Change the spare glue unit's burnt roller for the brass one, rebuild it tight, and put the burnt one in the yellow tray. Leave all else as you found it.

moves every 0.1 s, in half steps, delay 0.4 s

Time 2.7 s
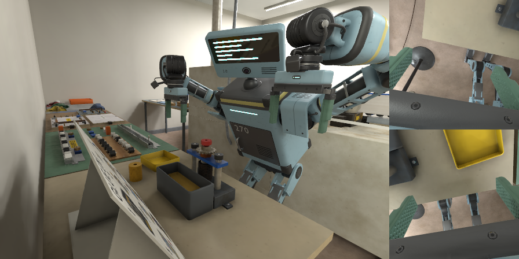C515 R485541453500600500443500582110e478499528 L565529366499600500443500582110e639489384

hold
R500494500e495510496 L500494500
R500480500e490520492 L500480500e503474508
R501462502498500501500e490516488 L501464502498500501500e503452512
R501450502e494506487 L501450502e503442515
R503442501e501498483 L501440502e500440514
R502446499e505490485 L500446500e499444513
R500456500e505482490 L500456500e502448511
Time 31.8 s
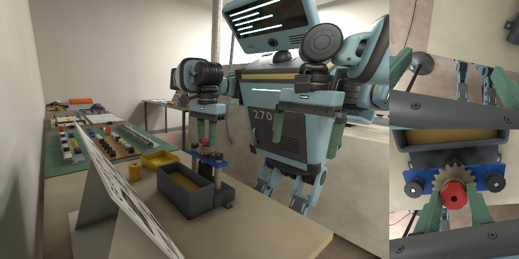C515 R514551403500600500418500557034e490501476 L566539354500600500441500581110e637498330

R500500500500386500500
R500500500498386499500e499502502
R500500500500386500500
R499500502500386500500
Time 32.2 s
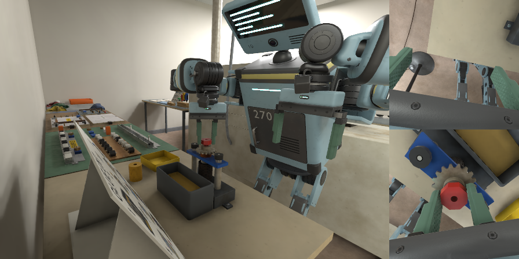C515 R514551403500600500406500467034e490503476 L566539354500600500441500581110e637498330

R499500502500386500500
R500500500500386500500e500502500
R500500500500386500500
R500500500500386500500
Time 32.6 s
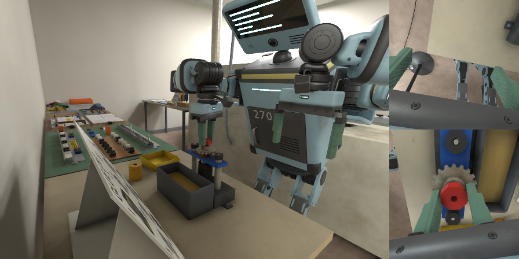C515 R514551403500600500453500412034e490504476 L566539354500600500441500581110e637498330

R500500500498386499500e499502502
R500500500498386499500
R500500500498386499500
R500500500498386499500
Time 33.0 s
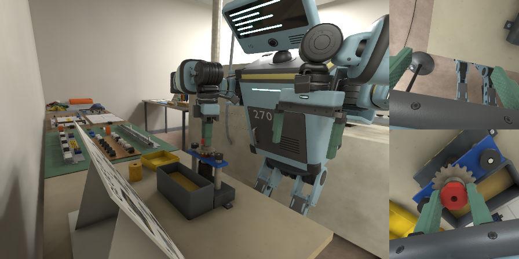C515 R514551403500600500535500406034e490505475 L566539354500600500441500581110e637498330

R500500500498388499500e499500502
R500500500498394499510
R500500500498432499508
hold
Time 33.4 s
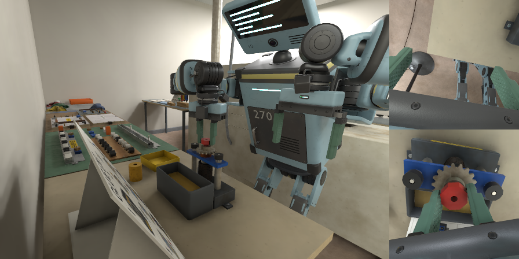C515 R514551403500600500594500465034e490506475 L566539354500600500441500581110e637498330

hold
hold
hold
R500500500500508500500
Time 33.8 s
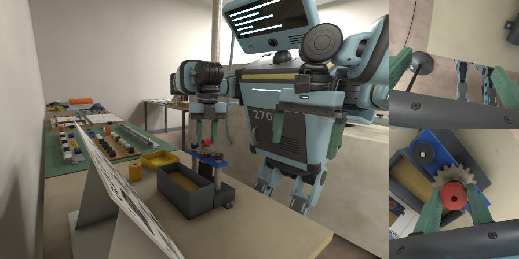C515 R514551403500600500599500515034e490506475 L566539354500600500441500581110e637499330

R500500500500546500500
R500500500500588500500e500494500
R500500500501610498500
R500498500501614498500
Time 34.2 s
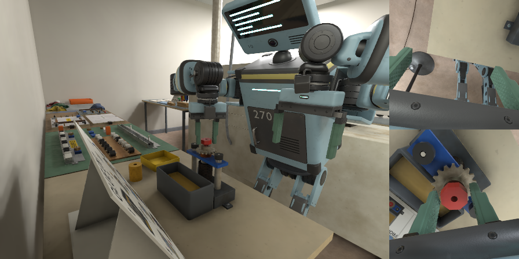C515 R514551403500600500600500508042e490506476 L565539354500600500441500581110e637499330

R500500500500614500500e500494500
R500500500502612501500
R500500500503614500500
R500500500501614498500e501494498
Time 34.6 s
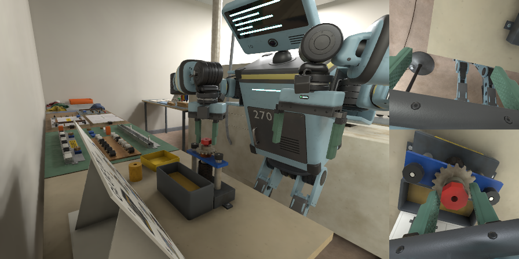C515 R514551403501600500582499442042e490506476 L566539354500600500441500581110e637499330

R500500500500614500500
R500500500500614500500
R500502500500612500500
R500500500502612501500e500490503
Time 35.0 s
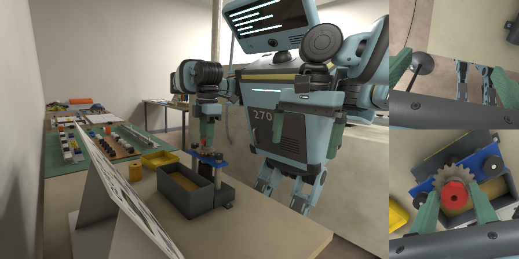C515 R514551403501600500511500401042e490504476 L566539354500600500441500581110e637499330

R500500500502614501500
R500498500500614500500
R500500500501614498500e500494500
R500500500501614498500
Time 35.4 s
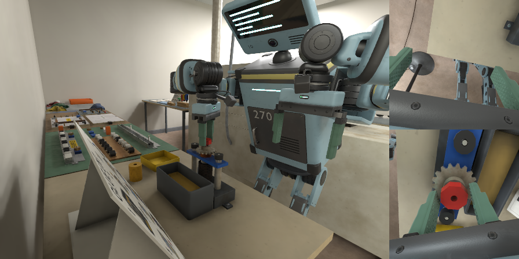C515 R514551403500600500426500433042e490503476 L565539354500600500441500581110e637499330

R500500500500614500500
R500500500500612500500e499492504
R500500500500612500500
R500500500500614500500
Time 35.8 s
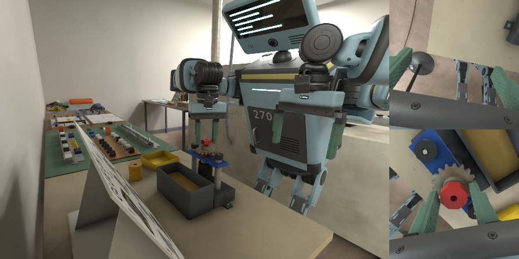C515 R514551403500600500401500512042e490502476 L565539354500600500441500581110e637499330

R500500500500614500500e501492498
R500500500501614498500
R500500500501614498500
R500500500500614500500e502488501
